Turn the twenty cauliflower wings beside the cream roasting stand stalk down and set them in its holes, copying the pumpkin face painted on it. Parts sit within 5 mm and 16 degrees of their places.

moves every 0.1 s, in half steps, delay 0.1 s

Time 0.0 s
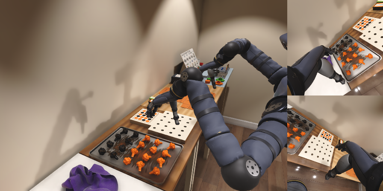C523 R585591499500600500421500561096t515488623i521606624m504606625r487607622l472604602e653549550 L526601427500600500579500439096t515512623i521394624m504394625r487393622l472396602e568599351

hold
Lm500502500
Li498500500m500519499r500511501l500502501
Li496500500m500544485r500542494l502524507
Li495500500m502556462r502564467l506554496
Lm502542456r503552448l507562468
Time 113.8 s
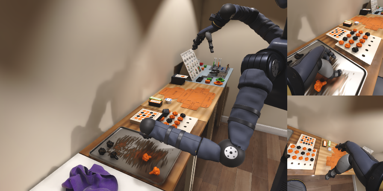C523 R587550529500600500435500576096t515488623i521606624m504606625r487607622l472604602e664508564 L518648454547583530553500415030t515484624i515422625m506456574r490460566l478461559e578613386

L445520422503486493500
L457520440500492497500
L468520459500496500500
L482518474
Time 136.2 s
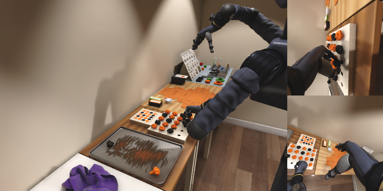C523 R587550529500600500435500576096t515488623i521606624m504606625r487607622l472604602e664508564 L569656506439575474539500408020t515477624i515430625m506455563r490458556l478458551e563616429

L500510500t500497500i500503500
L500508500t500501500i500499500r500501500
Lt500502500i501498500r500501500
Lt500503500i500497500
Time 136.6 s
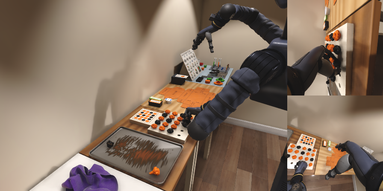C523 R587550529500600500435500576096t515488623i521606624m504606625r487607622l472604602e664508564 L569658506439575474539500408023t515479624i515428626m506455563r490458556l478458550e563617429

Lt500504500i500496500
Lt500505500i500494500m500501504r500500503l501502502
Lm500500506r500501503l501502505
Lm500500506r500501507l500501504
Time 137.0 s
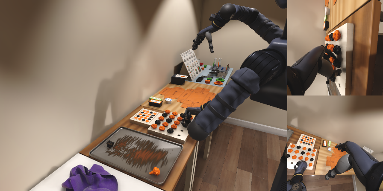C523 R587550529500600500435500576096t515488623i521606624m504606625r487607622l472604602e664508564 L569658506439575474539500408029t515483624i515423626m506456566r490458558l479460553e563617428

L500494500m500500506l500501503
L493472497m500501505l500499503
L481450494m500501504r500500502l500500503
L457436484500496497500r500500502e463470482
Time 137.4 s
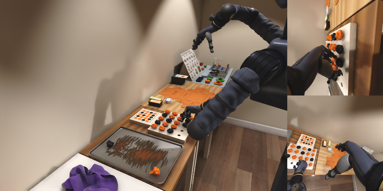C523 R587550529500600500435500576096t515488623i521606624m504606625r487607622l472604602e664508564 L567652505439575474539500408030t515484624i515422626m506456573r490459563l478460557e561615428

L429434472505492489500r500500502l500500502e448454461
L403442463511486478500m500500501e444442434
L388452459517480468500l501500501e446432416
L380464455519476465500r500501501e454424407
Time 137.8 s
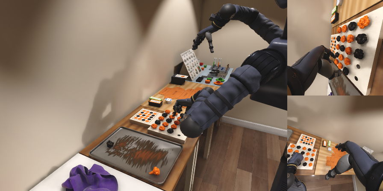C523 R587550529500600500435500576096t515488623i521606624m504606625r487607622l472604602e664508564 L548640498454585475548500412030t515484624i515422626m506456574r490459565l478460559e550603415

L377474454522474465500e466420407
L377484454525474466500l500501501e475416410
L378490452526476467500
L378496452527476469500
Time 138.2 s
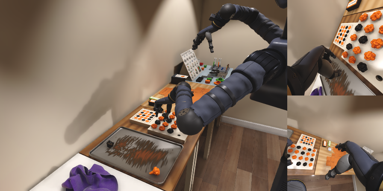C523 R587550529500600500435500576096t515488623i521606624m504606625r487607622l472604602e664508564 L519636487485598487565500424030t515484624i515422626m506456574r490460566l478461560e544586396

L378502452529474468500
L378506452531474468500
L378510452532476473500
L381516452533476474500
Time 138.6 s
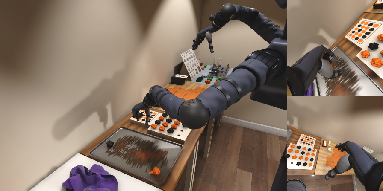C523 R587550529500600500435500576096t515488623i521606624m504606625r487607622l472604602e664508564 L497638478505600506577499436030t515484624i515422626m506456574r490460566l478461560e544575387

L381522452533476477500
L382532454527480483500
L388538456517486490500
L409542464
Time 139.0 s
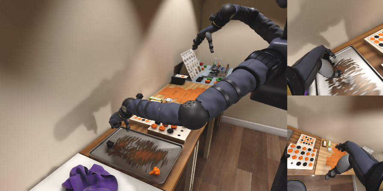C523 R587550529500600500435500576096t515488623i521606624m504606625r487607622l472604602e664508564 L472644469516595527585500448030t515484624i515422626m506456574r490460566l478461560e543580392

L431544475502498499500
L458544486500500500500
L479536495
L492524499
